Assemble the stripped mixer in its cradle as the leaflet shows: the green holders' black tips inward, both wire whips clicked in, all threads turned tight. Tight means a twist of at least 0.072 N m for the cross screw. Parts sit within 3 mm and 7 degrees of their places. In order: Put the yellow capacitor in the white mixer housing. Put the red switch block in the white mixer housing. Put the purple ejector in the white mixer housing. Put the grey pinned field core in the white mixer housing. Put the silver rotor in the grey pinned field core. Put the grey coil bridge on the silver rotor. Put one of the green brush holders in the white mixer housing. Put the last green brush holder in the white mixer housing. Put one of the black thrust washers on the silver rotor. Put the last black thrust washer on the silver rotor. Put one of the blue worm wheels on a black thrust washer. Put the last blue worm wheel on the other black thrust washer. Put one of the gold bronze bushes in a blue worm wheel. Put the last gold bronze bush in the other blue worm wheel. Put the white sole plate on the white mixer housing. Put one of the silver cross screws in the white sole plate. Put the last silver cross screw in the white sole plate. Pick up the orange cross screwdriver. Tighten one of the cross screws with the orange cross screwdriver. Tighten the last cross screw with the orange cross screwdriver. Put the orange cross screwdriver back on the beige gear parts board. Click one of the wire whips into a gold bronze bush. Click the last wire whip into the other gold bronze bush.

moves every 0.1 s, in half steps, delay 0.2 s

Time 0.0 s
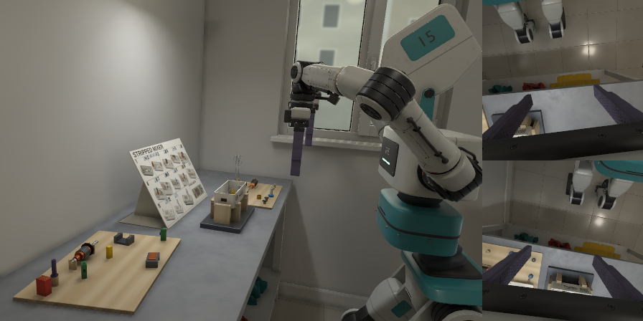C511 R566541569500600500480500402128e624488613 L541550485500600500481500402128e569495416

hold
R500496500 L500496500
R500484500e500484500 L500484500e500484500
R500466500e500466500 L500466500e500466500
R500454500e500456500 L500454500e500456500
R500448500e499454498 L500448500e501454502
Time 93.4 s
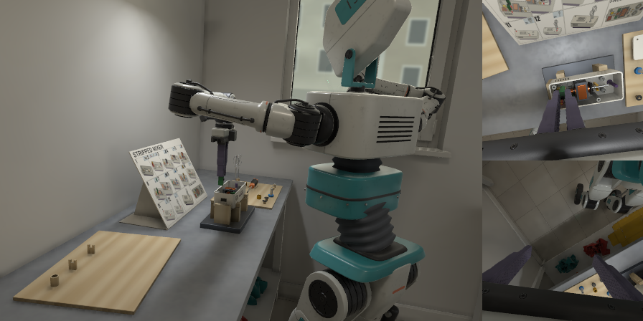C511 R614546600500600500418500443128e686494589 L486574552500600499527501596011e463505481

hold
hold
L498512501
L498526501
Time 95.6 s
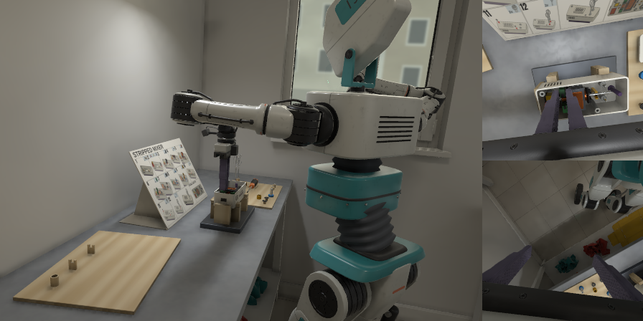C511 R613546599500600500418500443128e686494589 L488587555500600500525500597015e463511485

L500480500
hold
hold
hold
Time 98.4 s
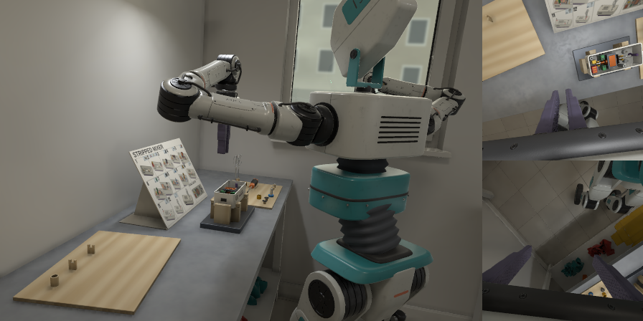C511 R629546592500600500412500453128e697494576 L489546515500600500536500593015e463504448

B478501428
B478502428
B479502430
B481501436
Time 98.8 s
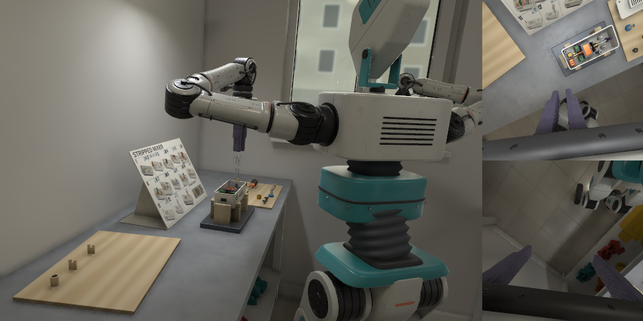C511 R656546574500600500404500473128e718495544 L502546529500600500555500584015e462504468

B484501445
B487501456
B490500468
B494500481
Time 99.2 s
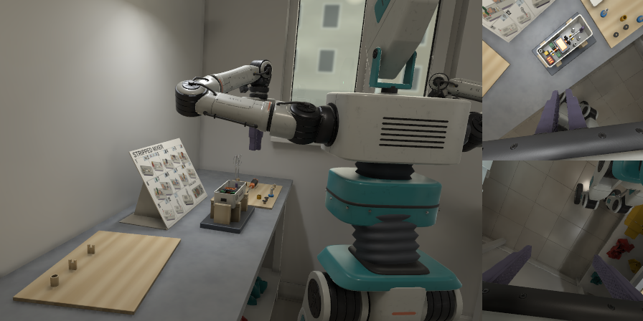C511 R674546554500600500400500491128e731495512 L515546539499600500569500572015e465504487

R499500503 L498500501 B500500493
R497500503 L497500499 B510500499
B523500498
B535500495
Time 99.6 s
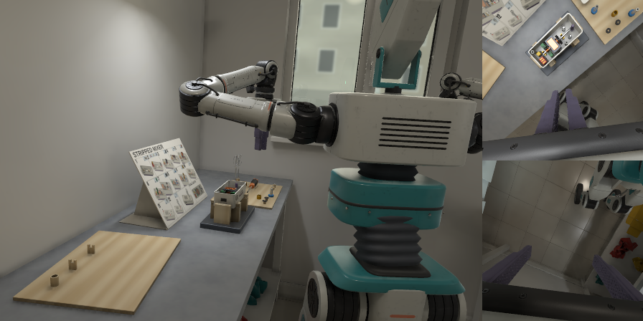C511 R679545548500600500400500496128e734495500 L519545541499600501573500568015e466504493

B546499492
B554499491
B559500491
B562500491
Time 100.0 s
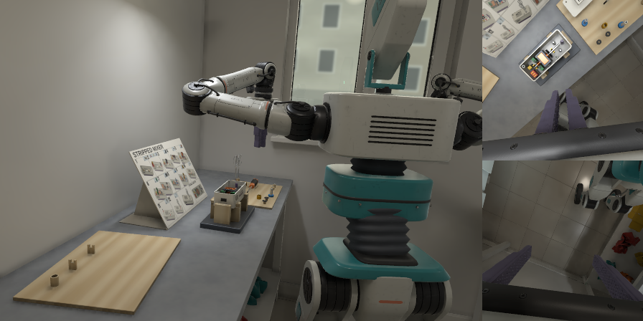C511 R679545562500600500400500497128e734494513 L519545556500600501574500568015e466504509

B562499490
B558499490
B552500491
L499500498 B544500493
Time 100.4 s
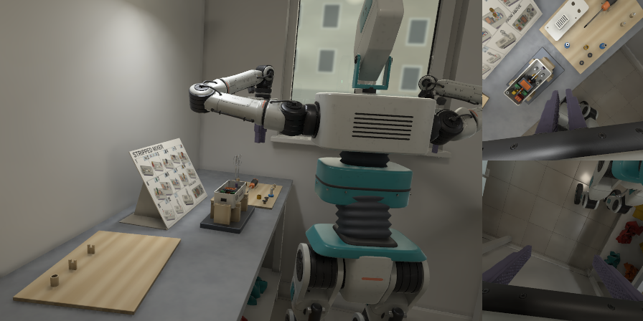C511 R680545587500600500400500500128e734494536 L521546585500600501576500565015e467504540

B534500495
B522500497
B509500499
B501500503
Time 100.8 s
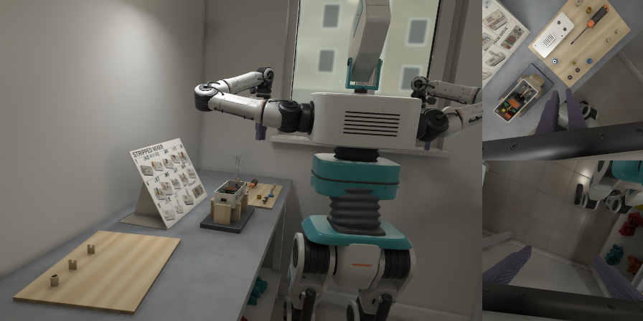C511 R683546606500600500400500502128e735494553 L523546609500600500577500564015e468504563

B499500509
B500500517
B500500525
R499500503 B500500533
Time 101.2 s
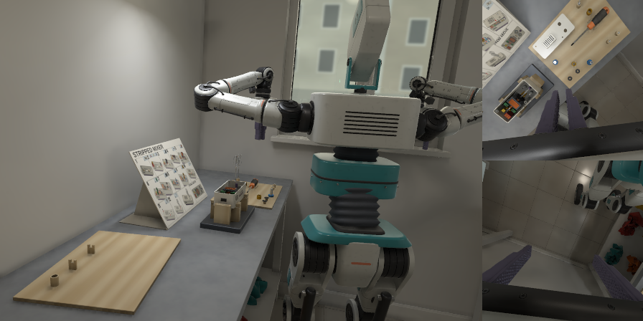C511 R682545607500600500400500501128e734494557 L522546608500600501577500564015e467504564

B500500539
L497500499 B501500545
B501500552
B500500558
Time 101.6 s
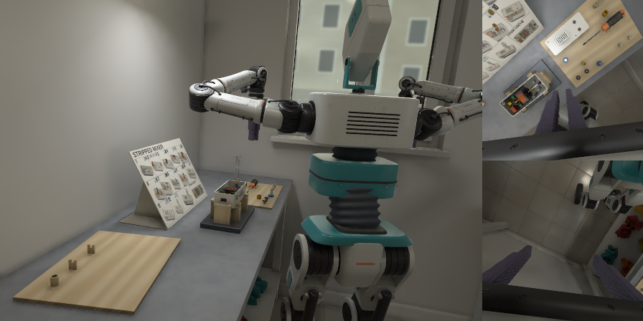C511 R672545616500600500401500490128e731494569 L513546599500600501569500573015e464504551

B499500563
B500500567
R498500501 B500500571
L500500500 B500500575
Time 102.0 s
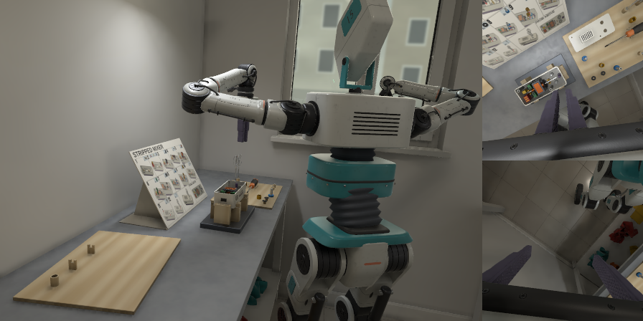C511 R655546628500600500404500472128e722494591 L502546582500600501554500584015e463504526

B500500578
B500500580
B499500581
B499500582
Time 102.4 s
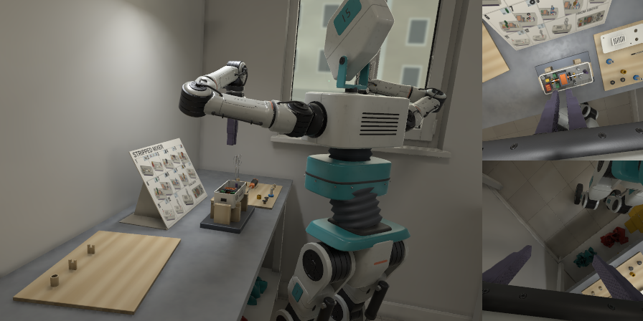C511 R630546638500600500413500451128e704494617 L492546557499600501533500594015e467504495

B500500583
B500500582
B500500581
B500500579
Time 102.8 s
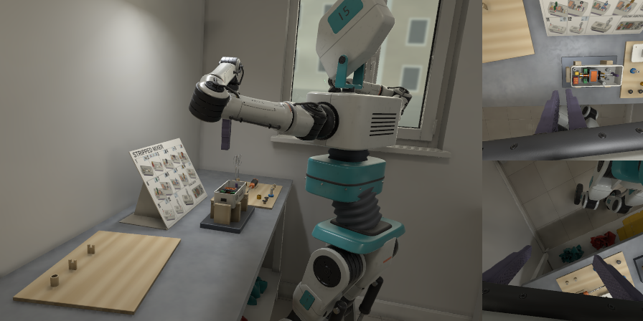C511 R602546641500600500428500430128e679494640 L489546529499600501509500600015e480504462

B500500576
B500500572
B500500569
B499500565
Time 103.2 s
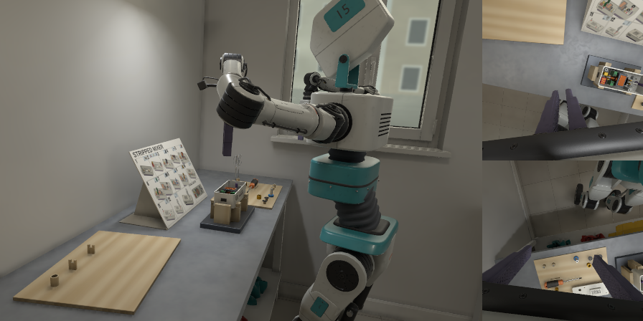C511 R578546639500600500445500417128e650494656 L491546505499600500488500599015e499505435

B499500559
B500500553
B500500548
R501500502 B500500542
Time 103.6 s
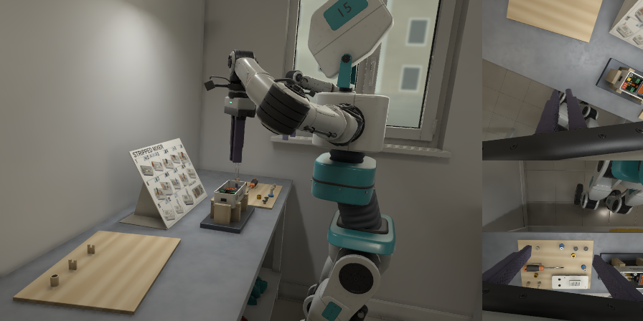C511 R555545631500600500464500407128e623494663 L499546481499600500466499594015e520505416

B500500535
L501500502 B500500527
B500500520
B500500513
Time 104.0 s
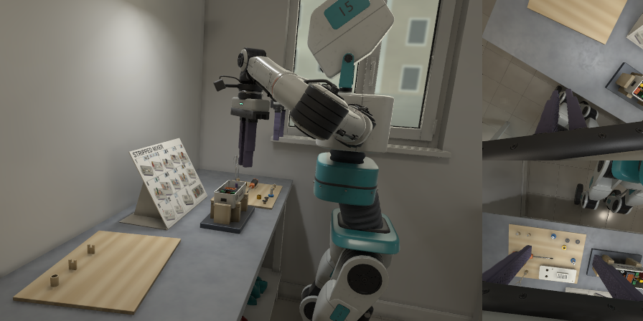C511 R543545625500600500476500403128e606494664 L505546469499600500455500589015e535504407

R503500501 L498500501
hold
hold
hold
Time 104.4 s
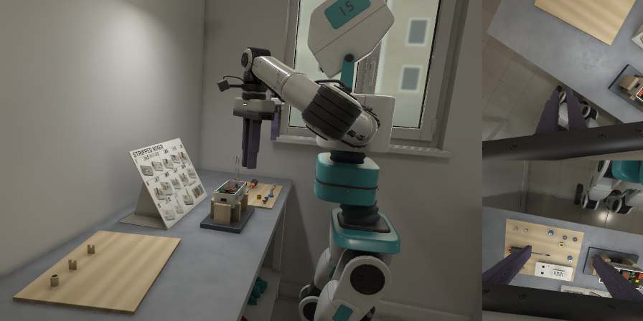C511 R540545623500600500479500402128e600494665 L507546466499600500452500588015e540504404

hold
R499516496500508500460
R495536491500518500460
R493560485500528500460
R489580480500538500460
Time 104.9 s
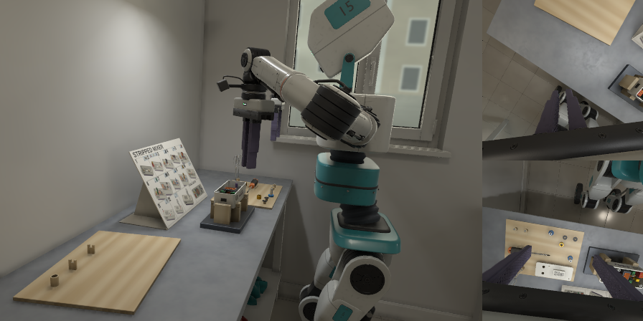C511 R540547623500600500476500403128e600495665 L507546467499600500452500588015e540504404

R488592476500546500460
R488598475501548502460e470522503
R488600475499550503460e465528501
R486600475498550501463e460526500
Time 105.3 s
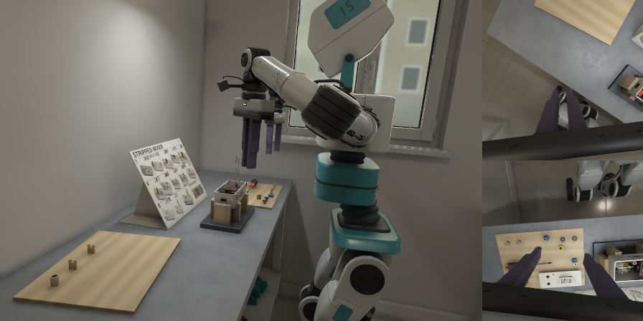C511 R538563619501600500451501413088e596497665 L507546467499600500452500588015e540504404

R486600475499550503500e455530498
R486600475501550502500e448526494
R488594476501546502500e446530490
R489586478499542503500e458536493
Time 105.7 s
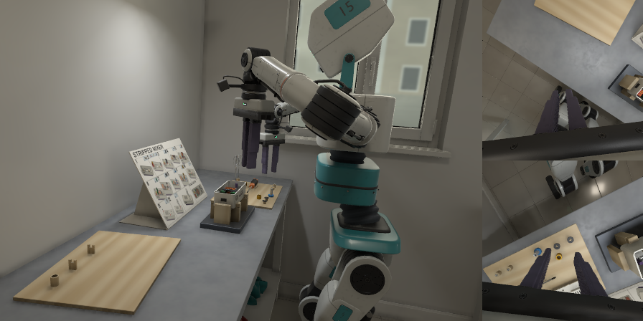C511 R535586613501600500422501438047e587502665 L507546467499600500452500588015e540504404

R490566482499534503500e469530495
R492544488499522503500
R496522495499512503500
R499506498500504500500
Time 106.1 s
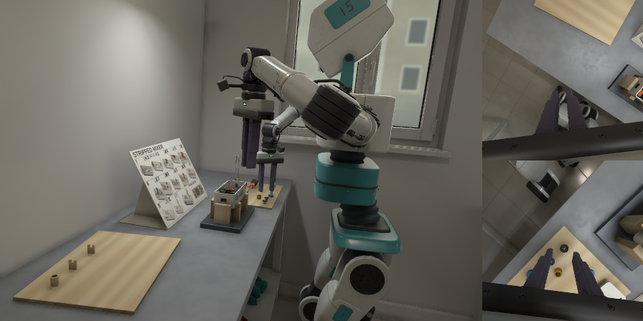C511 R533604609500600500406501465041e576509663 L507546467499600500452500588015e540504404

hold
hold
R501518502
R501534502
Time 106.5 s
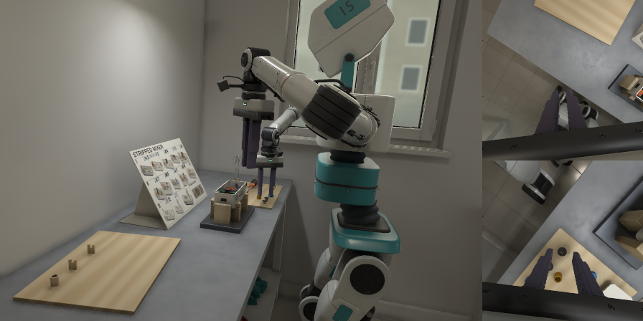C511 R532607608500600500405500470041e575510662 L507546467499600500452500588015e540504404

R501536502
R501528502
R500516500
hold
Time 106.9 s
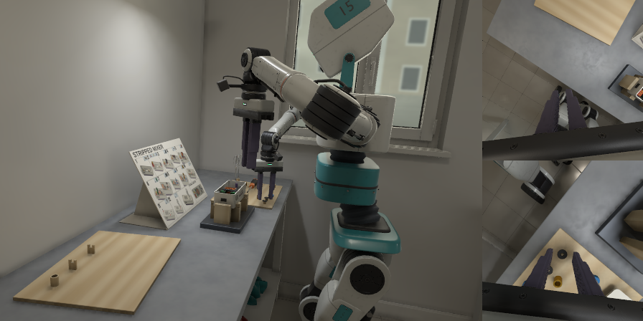C511 R532612608500600500405500470041e573512662 L507546467499600500452500588015e540504404

R500500500
hold
R500500500498500501460
hold
hold
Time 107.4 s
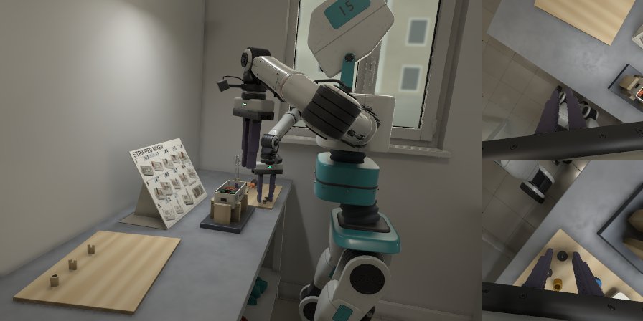C511 R532615608500600500405500470041e573513662 L507546467499600500452500588015e540504404

hold
hold
hold
R500496500
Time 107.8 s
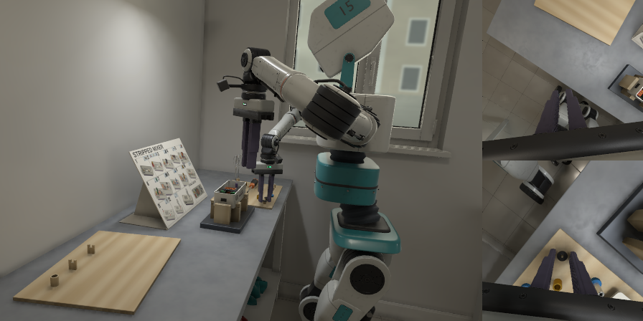C511 R532615608500600499405500470021e573513662 L507546467499600500452500588015e540504404

R500480500
R497458497500496500500
R486434481500480500500
R472418465502462499500e467458483
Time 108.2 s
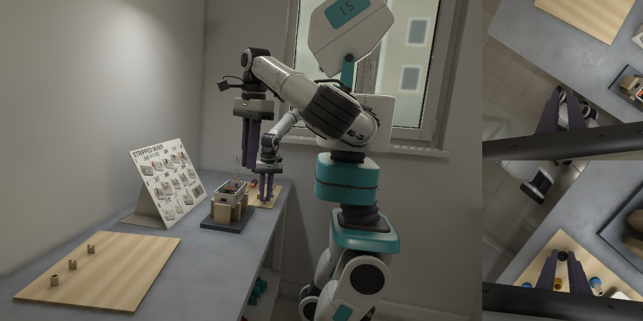C511 R532613608500600499405500470020e574513662 L507546467499600500452500588015e540504404

R458412448502448499500e447450471
R451414438500438500500e437452459
R447422433500432500500
R442432430500428500500
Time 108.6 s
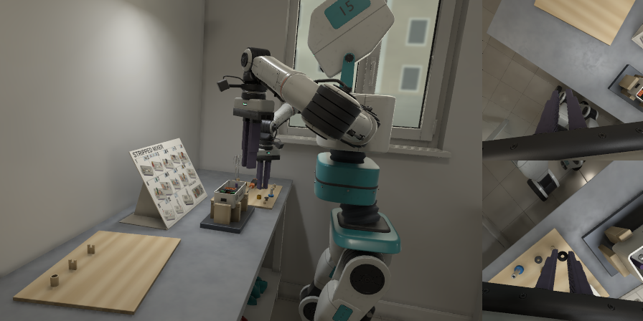C511 R527596601499600500416499446020e568505659 L507546467499600500452500588015e540504404

R438460425500422500500
R438486423500420500500
R448500437498434501500e442500443
R463500455499454503500
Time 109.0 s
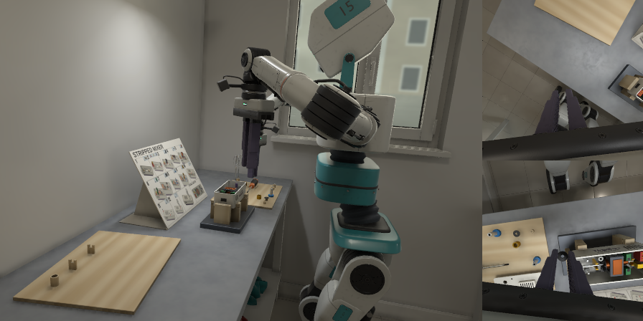C511 R514582586500600500457500410020e553498648 L507546467499600500452500588015e540504404

R481500479499476503500
hold
hold
hold
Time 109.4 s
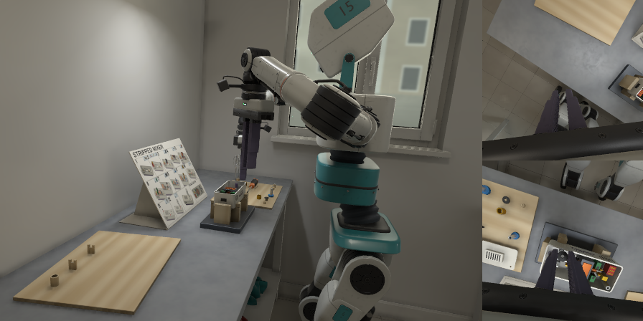C511 R506582575500600500492500400020e544498638 L507546467499600500452500588015e540504404

R490504503
R481508506502502499500
R485522505
R494536502500502500500
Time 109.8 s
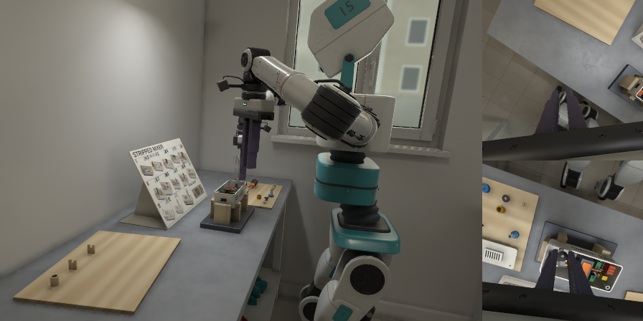C511 R505582576500600500492500400020e544498638 L507546467499600500452500588015e540504404

R500538500
R500532500
R500526500
R500524500
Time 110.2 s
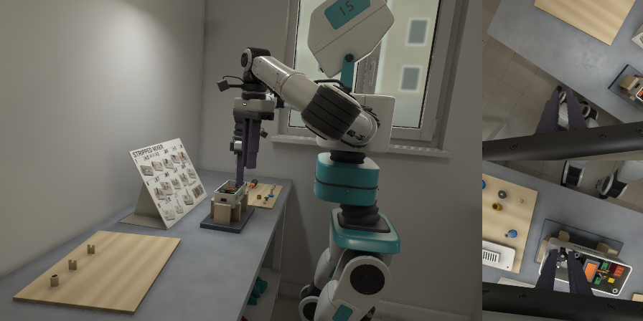C511 R503588576500600500491500400020e542501637 L507546467499600500452500588015e540504404

R500522500
R500518500
R500510500
hold
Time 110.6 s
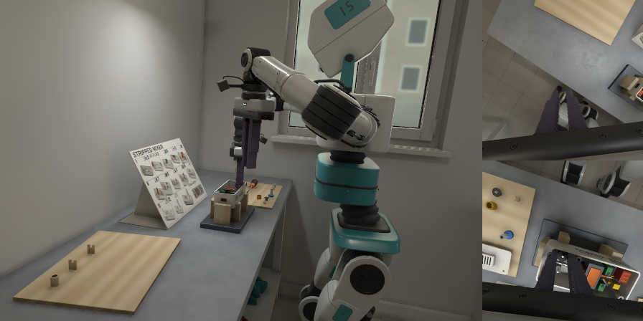C511 R503593576500600500491500400020e541504637 L507546467499600500452500588015e540504404

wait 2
R500500500500500500510
R500500500500500500503
R500492500
R500480500
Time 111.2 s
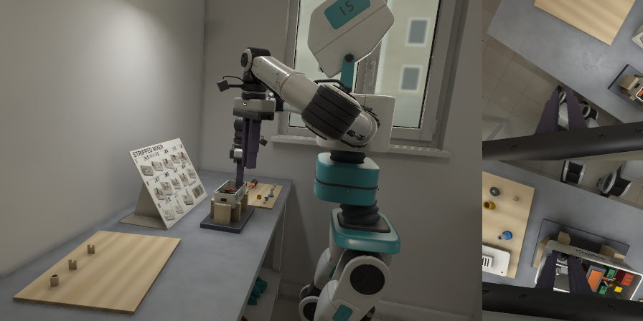C511 R503595576500600500491500400020e541505637 L507546467499600500452500588015e540504404

R499464496
R499450498
R500452500
R500460500e506474498
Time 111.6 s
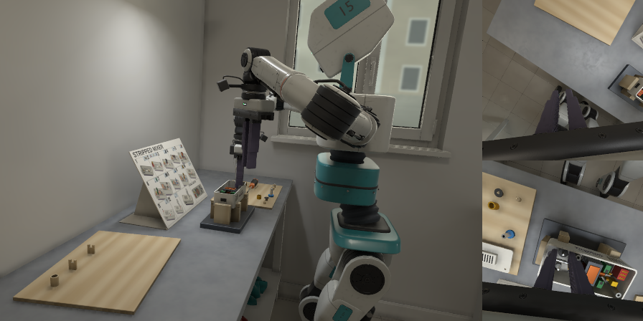C511 R503590576500600500491500400023e542503637 L507546467499600500452500588015e540504404

R500476500
R500490500
hold
hold
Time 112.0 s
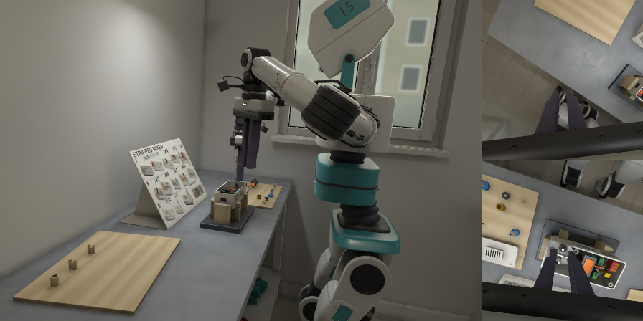C511 R503582576500600500491500400023e543498638 L507546467499600500452500588015e540504404

R500500500
R507500508500502500518
R519500526500504500500
R534504548500508500500
R552510571500512500500
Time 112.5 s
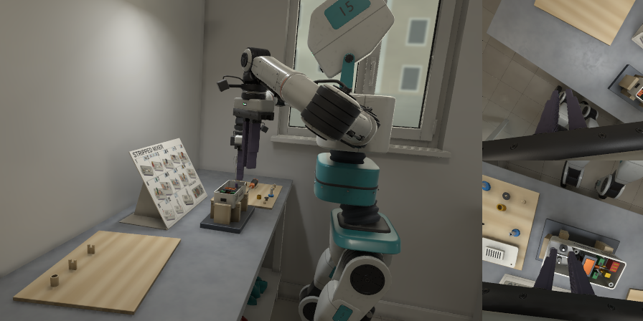C511 R503582577500600500490500400023e544498638 L507546467499600500452500588015e540504404

R563522585500514500500
R564536589500514500500
R563550587501514497500e583526557
R562560583501514497500e582530547
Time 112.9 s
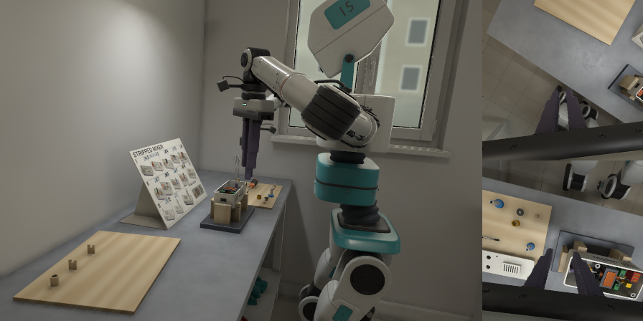C511 R514585591499600500482500402041e557500651 L507546467499600500452500588015e540504404

R558566578502514499500e585534542
R555566575502514499500e579534531
R545556563502512499500
R534542546500508500500
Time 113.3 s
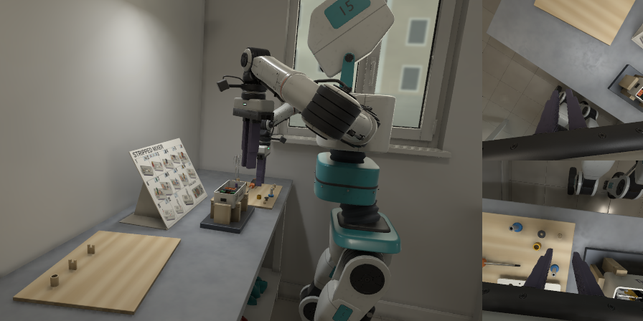C511 R527597610500600500472500404041e576507663 L507546467499600500452500588015e540504404

R521526527
R509510514
hold
hold
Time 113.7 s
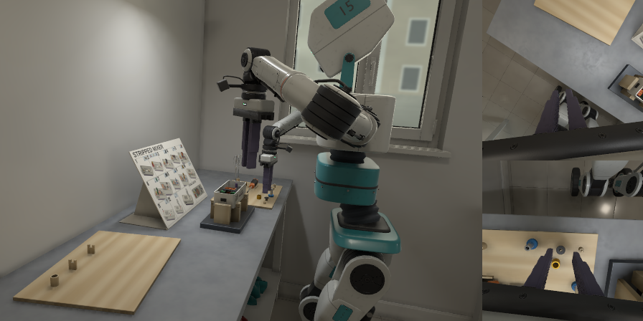C511 R535607620500600500466499406041e588512666 L507546467499600500452500588015e540504404

hold
hold
R498516501
R496534501
R498536501
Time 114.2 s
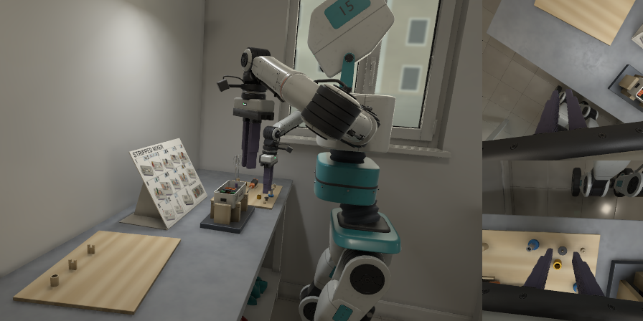C511 R535607621500600500466500406041e588512666 L507546467499600500452500588015e540504404

R500528500
R500516500
hold
hold
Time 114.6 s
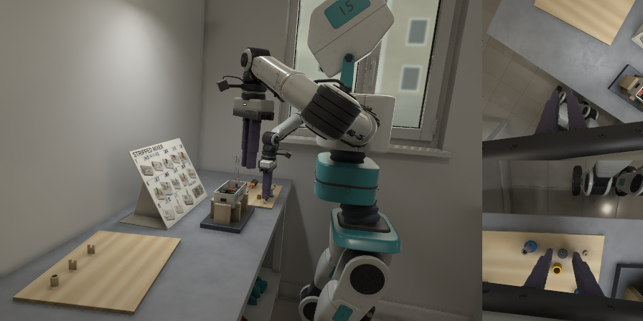C511 R535614621500600500466500406041e586514666 L507546467499600500452500588015e540504404

hold
R500500500500500500460
hold
hold
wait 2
